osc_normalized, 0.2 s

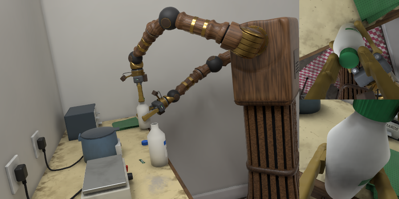R 582 268 70, 48 81 -34, 86 -52 -1, 63. L 577 261 167, 0 -1 -100, 58 -82 1, 30. Camera -245 1298 417, 59 -79 -19, -81 -57 -13

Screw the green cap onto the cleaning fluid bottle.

[0.009, 0.007, -0.002, 0.013, -0.017, -0.013, -0.06, 0.003, 0.002, -0.007, -0.010, -0.007, 0.119, 1.00]
